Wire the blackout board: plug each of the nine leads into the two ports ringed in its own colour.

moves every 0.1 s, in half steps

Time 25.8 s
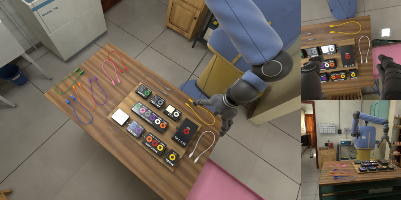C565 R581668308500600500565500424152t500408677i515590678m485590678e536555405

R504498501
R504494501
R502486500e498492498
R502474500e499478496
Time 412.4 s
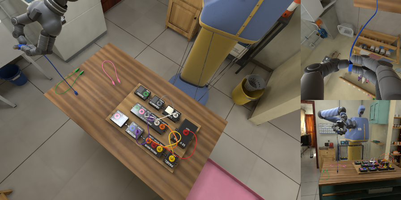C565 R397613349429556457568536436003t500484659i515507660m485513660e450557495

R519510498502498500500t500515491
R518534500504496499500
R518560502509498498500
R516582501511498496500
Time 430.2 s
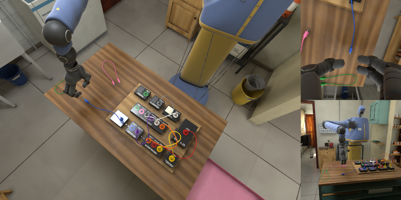C565 R416699354492599490451487414031t500473659i515525660m485526660e447591467

R557496471458514457500e493534576
R560494465460512455500
R566500468463508454500
R566496467464506454500
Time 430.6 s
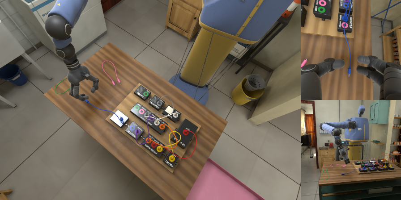C565 R429698347520591463439482423031t500473659i515525660m485526660e446598481

R566498468466504454500
R564498466468502455500
R564500468471498453500
R566500467471496453500
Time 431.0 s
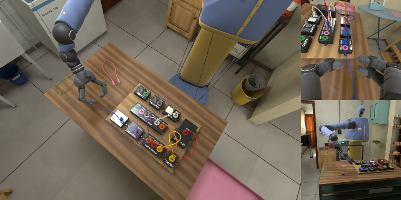C565 R443697339546570445433487427031t500473659i515525660m485526660e447606486

R564500466472494456500e507552485
R564502468472492456500
R561504470474490458500
R557514473476488458500
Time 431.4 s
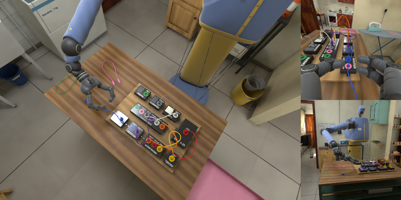C565 R458697331569538439435496424031t500473659i515525660m485526660e449617483

R546530475481488465500
R537550479485492474500
R535558481491496484500
R533556480
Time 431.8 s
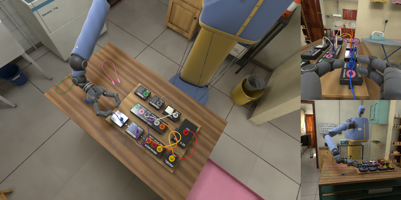C565 R465706327577522440439499421031t500473659i515525660m485526660e453631474

R531538480500500498500
R528520483
R523506488
R516498493
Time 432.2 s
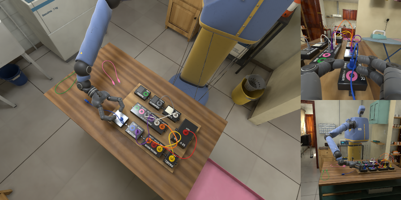C565 R470712323577521440439500421031t500473659i515525660m485526660e455636470

R509496496
hold
hold
hold
R504496499
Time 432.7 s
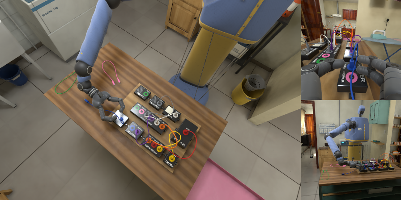C565 R471712322577521440439500421031t500473659i515525660m485526660e455636470

R507498497
R509500494
R511502494
R511502494
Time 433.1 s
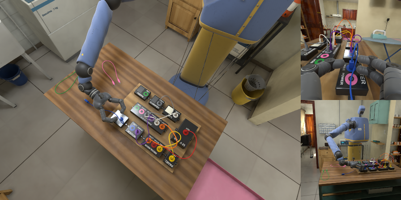C565 R472713321577521440439500421031t500473659i515525660m485526660e456637469

R509502494
R509500494
R509500494
R511500494
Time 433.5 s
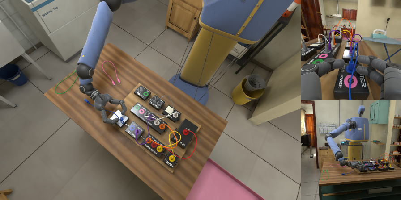C565 R474714319577521440439500421031t500473659i515525660m485526660e456638467

R511502494500502500500
R511502494
R511502494
R511502494
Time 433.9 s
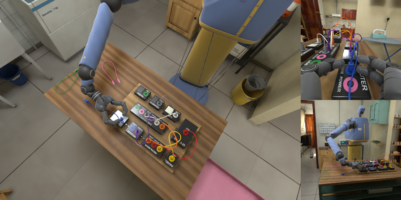C565 R475715318577521440438500421031t500473659i515525660m485526660e457639467

R511502494
R509500498
hold
hold
Rt500503500i500498500m500499500
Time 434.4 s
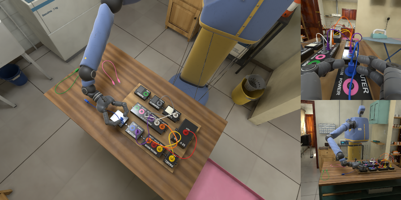C565 R476715317577521440438500421031t500473659i515525660m485526660e457640466

Rt500506500i500495500m500495500
hold
Rt500504500i500495500m500495500
Rt500503500i500495500m500495500
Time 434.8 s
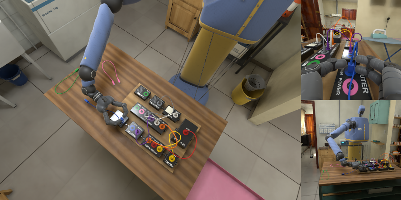C565 R476715317577521440438500421020t500478659i515520660m485522660e457640466

Ri500495500m500495500
Rt500503500i500495500m500495500
Rt500503500i500495500m500495500
Rt500504499i500495500m500494499
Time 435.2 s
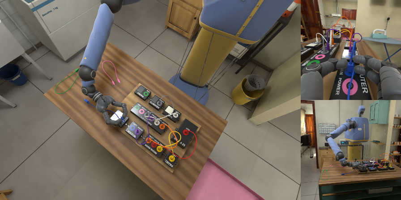C565 R476715317577521440438500421014t500481659i515515660m485519661e457640466

Rt500499499i500495500m500494499
Ri500495500m500497499
Ri500495500m500499499
Ri500495500
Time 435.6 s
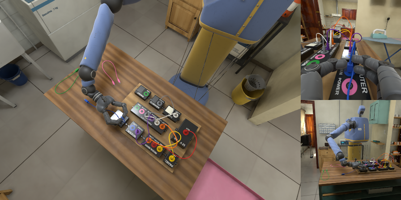C565 R476715317577521440438500421012t500480659i515510660m485518661e457640466

Ri500495500
Rt500506498i500496498m500495498
Rt500513494i500491494m500489495
Rt500519489i500486490m500483491
Rt500519489
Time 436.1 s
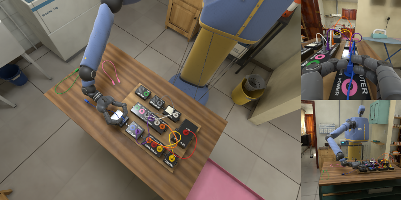C565 R476715317577521440438500421007t500482658i515507660m485516660e457640466

Ri500486491m500484492
hold
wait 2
Rt500518489
hold
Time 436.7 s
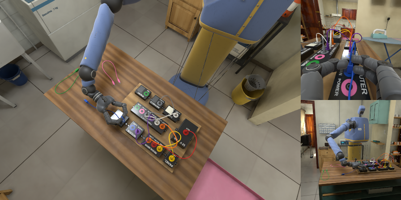C565 R476715317577521440438500421006t500483658i515507659m485515659e457640466

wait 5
R502496500
R502494500
R502490500
R502488500i500485491
R502486500
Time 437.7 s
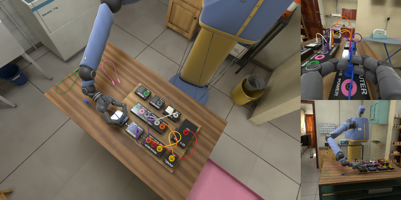C565 R476715317577521440438500421006t500483658i515507659m485515659e457640467

R502484500
R504480501
R504480501t500519489m500484492
R504478501e496490489
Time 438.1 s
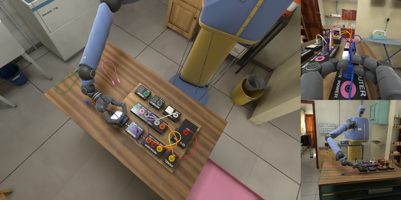C565 R476712317577521440438500421005t500483658i515506659m485515660e457639467

R504484503
R504492503t500516492i500488493m500485493
R502496502t500509497i500495498
R502494500t500506498i500497499m500487493
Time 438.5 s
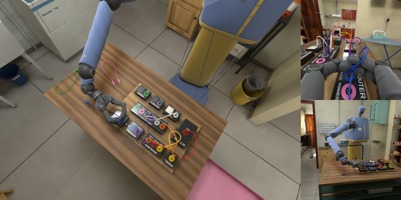C565 R476711317577521440438500421000t500489654i515500656m485517662e456637468

R502488500t500504500i500499501m500489495
R504486503i500498500
R504488503m500488494
Rt500505498
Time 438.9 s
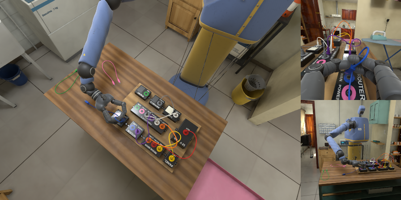C565 R476709317577521440438500421000t500488656i515500658m485517662e456637469

R502496500
hold
hold
R504494501
R506490499
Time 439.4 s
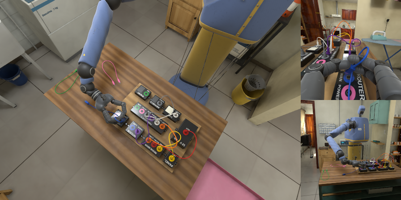C565 R476709317577521440438500421000t500488656i515500658m485517662e456637468

R511486496
R518482489
R528482481
R536484475
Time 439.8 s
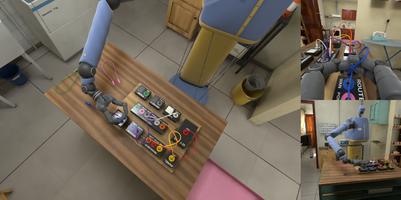C565 R479707315577521440438500421000t500488656i515500658m485517662e456637468

R541490472
R545492470
R547496471498498500500
R540500473
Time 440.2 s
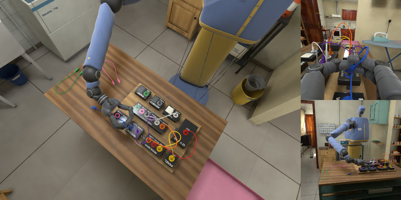C565 R487705309577521440438500421000t500488656i515500658m485517662e457639464

R531504480e509510475
R524508484e508508479
R512506492e505506485
R506504499
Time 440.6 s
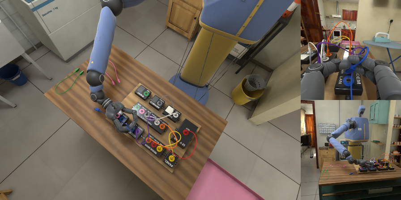C565 R493707305578520440439500421000t500488656i515500658m485517662e459641461

R504500501
R504498501
hold
hold
R502488502
